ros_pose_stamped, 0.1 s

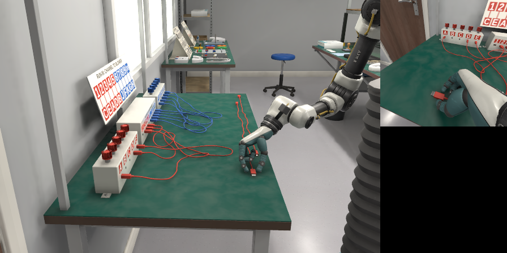R 442 -324 14, 37 38 -85, 71 -70 0, 11, tips 16 28 124, 15 66 125, 6 44 74, -10 40 66, -21 40 60. Base. Camera 1207 260 507, -62 -70 -35, -75 66 -1
pose: {position: {x: 0.4418, y: -0.3236, z: 0.0143}, orientation: {x: -0.886, y: -0.371, z: -0.255, w: 0.106}}
gripper: {position: 0.0114}
thumb: {thumb_x: 0.0156, thumb_y: 0.0283, thumb_z: 0.1239}
index: {index_x: 0.0154, index_y: 0.0658, index_z: 0.1251}
middle: {middle_x: 0.0065, middle_y: 0.0436, middle_z: 0.0742}
ring: {ring_x: -0.0097, ring_y: 0.0400, ring_z: 0.0657}
little: {little_x: -0.0210, little_y: 0.0395, little_z: 0.0595}
base: {forward: 0.0000, left: 0.0000, turn_left: 0.000}

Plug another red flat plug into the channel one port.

pose: {position: {x: 0.4418, y: -0.3236, z: 0.0136}, orientation: {x: -0.887, y: -0.371, z: -0.255, w: 0.106}}
gripper: {position: 0.0054}
thumb: {thumb_x: 0.0146, thumb_y: 0.0323, thumb_z: 0.1239}
index: {index_x: 0.0154, index_y: 0.0618, index_z: 0.1251}
middle: {middle_x: 0.0064, middle_y: 0.0436, middle_z: 0.0742}
ring: {ring_x: -0.0097, ring_y: 0.0400, ring_z: 0.0656}
little: {little_x: -0.0207, little_y: 0.0395, little_z: 0.0597}
